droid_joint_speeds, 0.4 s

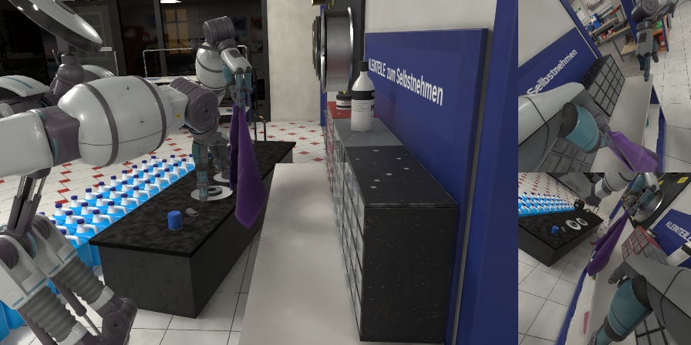R joints 129 70 -96 126 115 -55 -29, 549 -172 1093, 2 7 -100, 19 98 7, 85, tips 21 -14 152, 22 130 153, 8 55 93. L joints 90 54 -26 127 89 -94 16, 566 191 1233, 5 -4 -100, -67 74 -6, 0, tips 19 -46 154, 25 -67 156, 8 -56 78. Torso joints 444. Camera 765 -1116 1422, -11 95 -31, 99 10 -5

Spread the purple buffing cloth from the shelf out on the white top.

[0.00, 0.05, -0.13, 0.03, 0.11, 0.29, 0.10, 0.46, 0.000, 0.037, 0.001, -0.001, -0.031, 0.003, 0.000, 0.000, 0.000, 0.00, 0.00, 0.00, 0.00, 0.00, 0.00, 0.00, 1.00, 0.000, 0.000, 0.000, 0.000, 0.000, 0.000, 0.000, 0.000, 0.000, 0.000]
